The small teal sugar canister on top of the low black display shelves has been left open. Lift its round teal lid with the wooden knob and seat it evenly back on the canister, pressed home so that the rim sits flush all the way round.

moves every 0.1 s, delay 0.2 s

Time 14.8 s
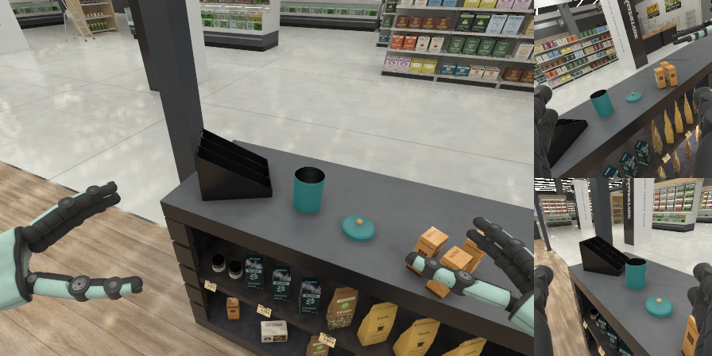C536 R581594332453507588588510547152t500408677i515590678m485590678e556524251 L439583327585507552549524416152t500592677i515409678m485409678e405529222

hold
R501503506498500498500t500504500i500497500m500497500
R502507516495500495500t500507500i500493500m500493500
R503512528491501493500t500510500i500490500m500490500
R504517538488502490500t500510500i500490500m500490500
R503520544486502489500t500509500i500490500m500490500
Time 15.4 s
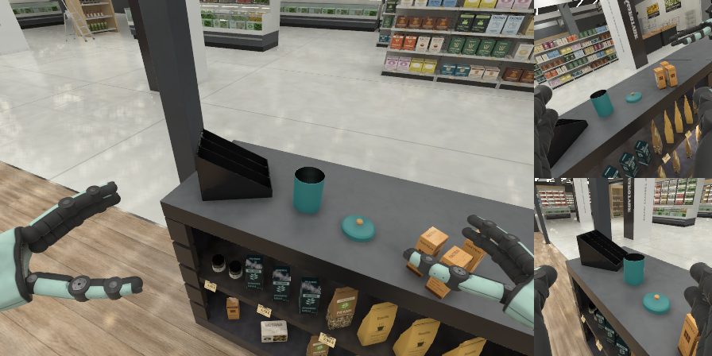C536 R582597338453516587588508546144t500416677i515583679m485583679e555524254 L439583327585507552549524416152t500592677i515409678m485409678e405529222

R501520546485503488500t500507499i500490499m500490499
R500519546485504487500t500506499i500490499m500490499
R498518546486505487500t500506500i500490500m500490500e485498515
R496518545487506487500t500507500i500490500m500490500e485498515
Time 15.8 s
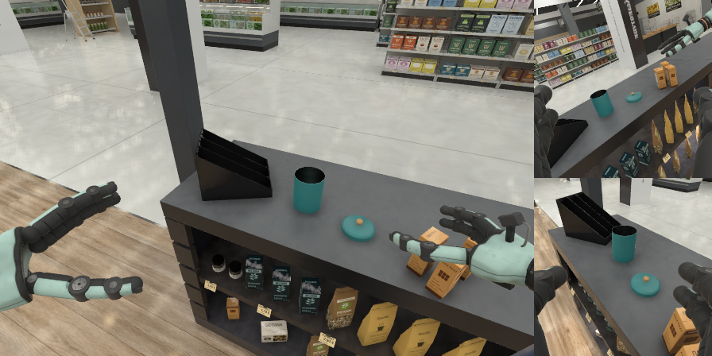C536 R582606357460541582590502543120t500426677i515569678m485569678e552523261 L439583327585507552549524416152t500592677i515409678m485409678e405529222

R494518543487507486500t500508500i500489500m500489500e485499514
R492517539488507486500t500508500i500489500m500489500e486499513
R491516536490507486500t500508500i500489500m500489500e488499514
R491517533492508486500t500508500i500488500m500488500e489500515
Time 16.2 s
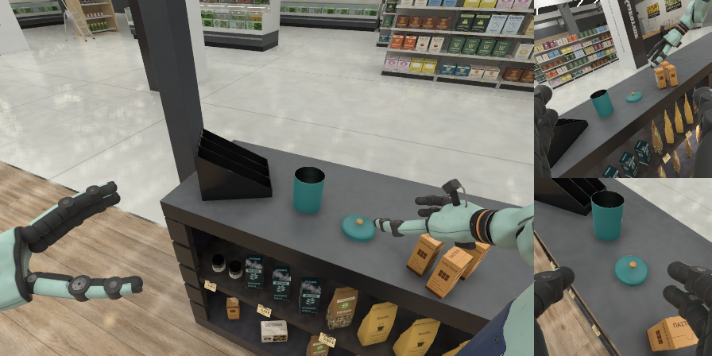C536 R580614376476562575593492537098t500435677i515556678m485556678e548522268 L439583327585507552549524416152t500592677i515409678m485409678e405529222

R491518530493508486500t500509500i500488500m500488500
R490519528494508485500t500509500i500488500m500488500
R491518525497507486500t500509500i500489500m500489500e499501517
R492518522499506487500t500509500i500495500m500495500e506501517
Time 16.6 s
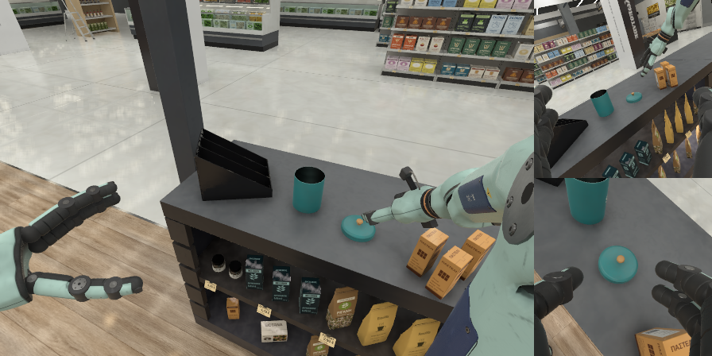C536 R577623389497573569593477529074t500446677i515542678m485542678e545522276 L439583327585507552549524416152t500592677i515409678m485409678e405529222

R493519519499505489500t500510500i500496500m500496500e513502519
R495520519501504491500t500511500e526504520
R496520519503503494500t500501500e544507520
R499518515503501497500t500506499i500493499m500493499e558510516
